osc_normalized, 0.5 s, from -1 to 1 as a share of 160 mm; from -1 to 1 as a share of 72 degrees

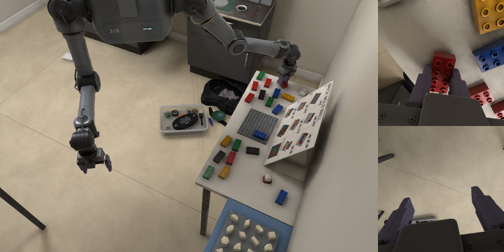R 469 -206 119, 0 0 -100, 0 -100 0, 94. L -70 788 27, 0 0 -100, 35 -94 0, 30. Base. Camera 1117 143 1193, -62 5 -79, 9 100 -1

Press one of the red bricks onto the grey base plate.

[0.000, 0.000, 0.000, 0.000, 0.000, 0.000, -1.00, 0.351, -0.200, 0.185, 0.003, -0.003, -0.132, 0.99, 0.000, 0.000, 0.000]
